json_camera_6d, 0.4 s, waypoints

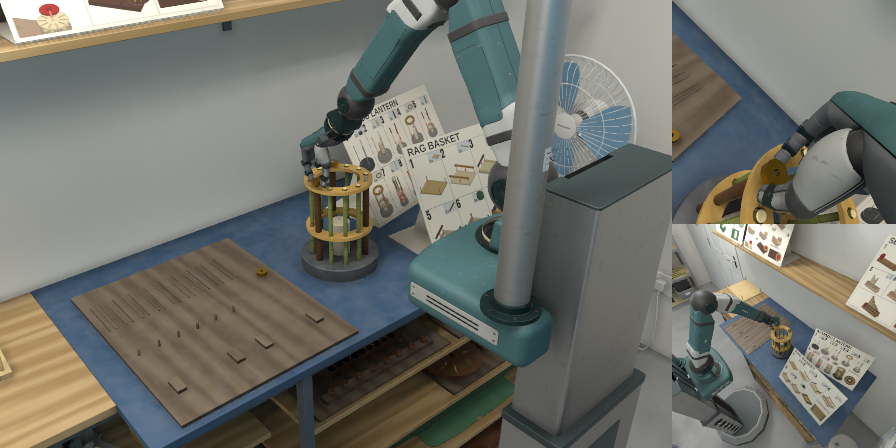R -44 -102 1564, 2 87 48, -67 -35 66, 14, tips 14 26 124, 15 66 126, 7 45 69. Base. Camera 1764, -2 -88 -48
{"arm": {"position": [-0.044, -0.102, 1.564], "rotation": [-0.743, 0.334, -0.580, -0.669, -0.351, 0.655], "gripper": 0.014, "thumb": [0.014, 0.026, 0.124], "index": [0.015, 0.066, 0.126], "middle": [0.007, 0.045, 0.069]}, "base": [0.000, 0.000, 0.000]}

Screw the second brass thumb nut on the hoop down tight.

{"arm": {"position": [-0.043, -0.102, 1.564], "rotation": [-0.743, 0.334, -0.580, -0.669, -0.351, 0.655], "gripper": 0.011, "thumb": [-0.001, 0.030, 0.124], "index": [0.030, 0.062, 0.126], "middle": [0.007, 0.045, 0.068]}, "base": [0.000, 0.000, 0.000]}
